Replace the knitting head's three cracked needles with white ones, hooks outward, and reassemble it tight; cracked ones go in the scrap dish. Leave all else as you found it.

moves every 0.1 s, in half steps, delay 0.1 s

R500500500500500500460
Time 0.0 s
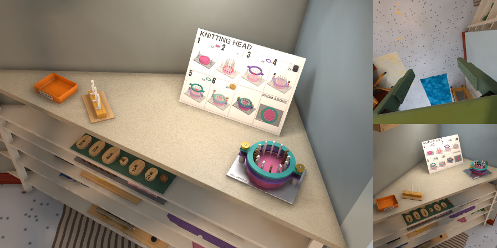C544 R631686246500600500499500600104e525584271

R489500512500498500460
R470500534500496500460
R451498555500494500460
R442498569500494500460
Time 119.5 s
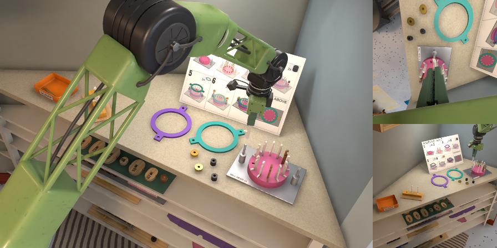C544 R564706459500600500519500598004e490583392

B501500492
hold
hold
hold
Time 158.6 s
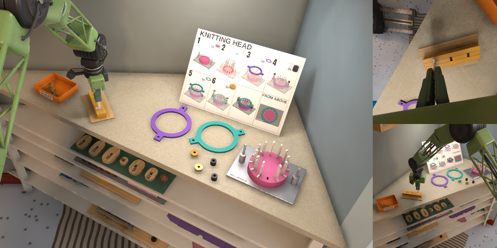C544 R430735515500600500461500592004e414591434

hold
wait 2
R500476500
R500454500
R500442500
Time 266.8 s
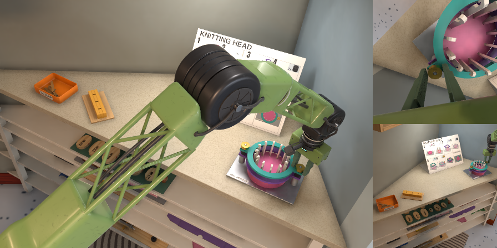C544 R603732438500600500429500571034e520607386

R500500500500420500500
R500500500500418500500
R500500500500418500500
R500500500500420500500
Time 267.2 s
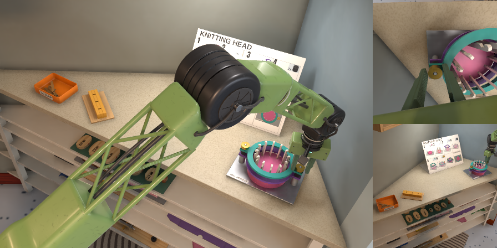C544 R603732438500600500401500517034e520607386

R500500500500420500500
R500500500500420500500
R500500500498420499500
R500500500498428499481
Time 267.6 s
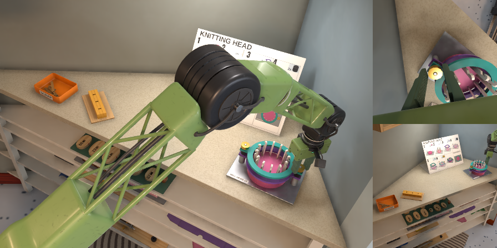C544 R603732438500600500409500458034e520607386

R500500500500458500500
R500500500
hold
hold
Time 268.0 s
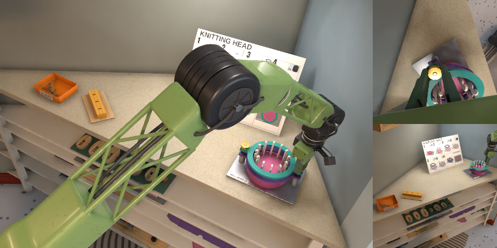C544 R603732438500600500429500430026e520607386

hold
R500498500500512500500
R500500500500542500500
R500500500500568500500
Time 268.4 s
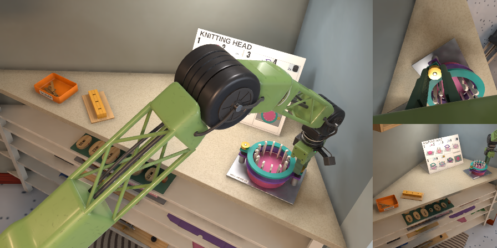C544 R603732438500600500426500433026e520607386

R500500500500580500500
R500498500500582500500
R502498501500582500500
R502498501500582500500
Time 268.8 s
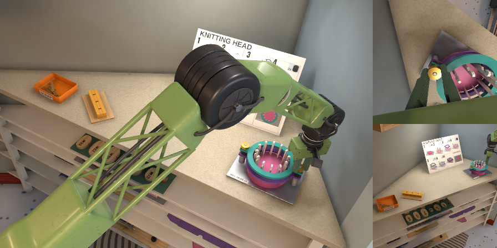C544 R603732438500600500402500482026e520607386

R502498501500582500500
R502498501500582500500
R502498501500582500500
R502498501500582500500
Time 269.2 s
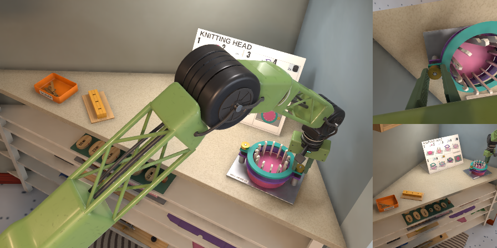C544 R603732438500600500409500543026e520607386

R502498501500582500500
R502498501501582498500
R502498501501582498500
R502498501500582500500
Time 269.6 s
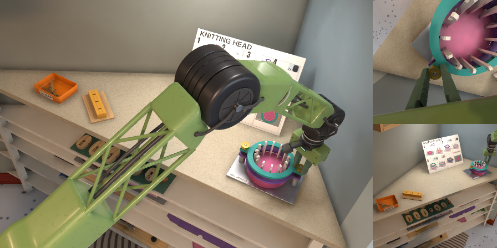C544 R603732438500600500451500587026e520607386

R502498501500582500500
R503498499500582500500
R503498499500582500500
R502498501500582500500
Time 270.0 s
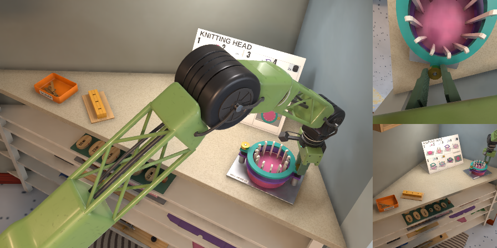C544 R603732438500600500511500599026e520607386

R502498501500582500500
R503498499500584500500
R503498499500584500500
R503498499500582500500
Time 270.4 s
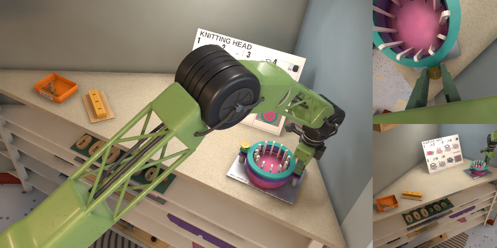C544 R603732438500600500566500575026e520607386

R503498499500582500500
R503498499500586500500
R500498500498588499500
R502500501499586497500
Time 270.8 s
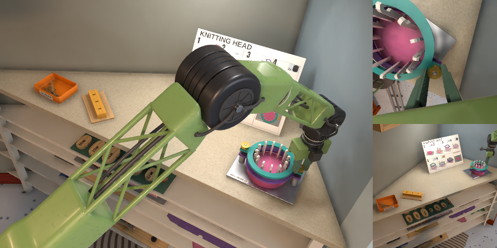C544 R603732438500600500597500524028e521607386

R502500501501574498500
R502500501500544500500
R502500501500516500500
hold
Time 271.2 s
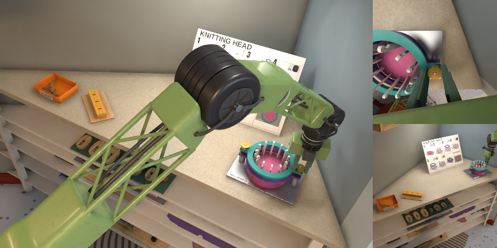C544 R603732438500600500597500474027e520607386

hold
R502500501500498500510
R502500501500498500508
hold
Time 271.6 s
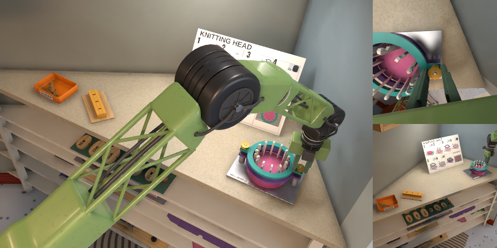C544 R603732438500600500596500472028e520607386

hold
hold
hold
R498482499
R498460499
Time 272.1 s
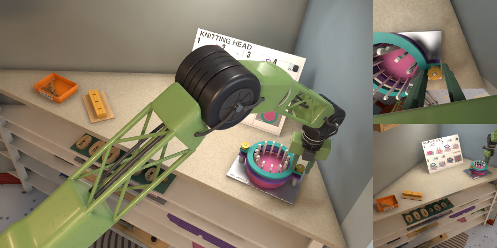C544 R603732438500600500596500473034e521608386

R498424499501498498500
R494400499500492500500
R473390495500470500500
R454406493500446500500
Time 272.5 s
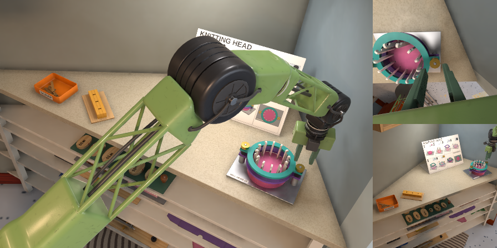C544 R602718438500600500597500476034e516600383

R437436490500430500500
R429466488499420502536
R425488486499418502500
R427494487500418500500
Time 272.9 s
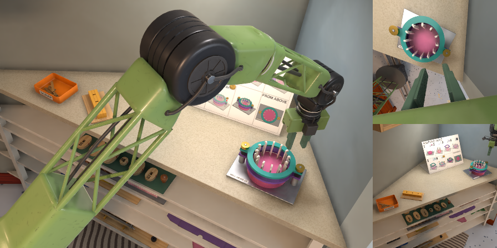C544 R590703436500600500597500525036e504586379

R425498486500416500500
R424500488499416502500
R427500487499416502500
R429500488499418502500
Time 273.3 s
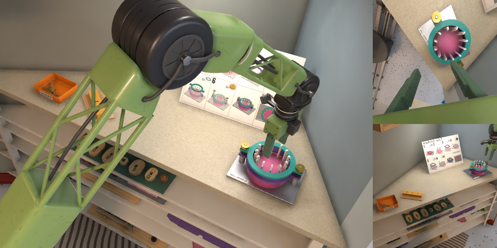C544 R574702434501600500564499577070e494577377

R435498490500428500500
R446500491500440500500
R470500493499464502500
hold
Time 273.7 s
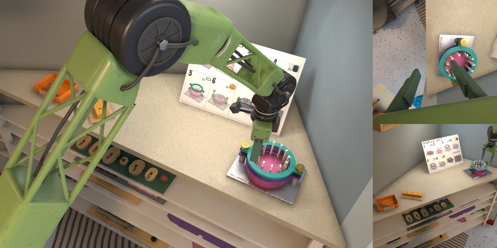C544 R560702431501600501514499599070e486570375

hold
hold
R500500500
hold
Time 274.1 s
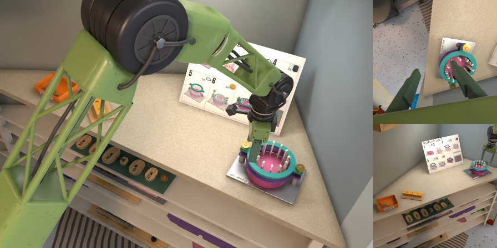C544 R559702431500600500509500600070e485570375

hold
hold
hold
hold
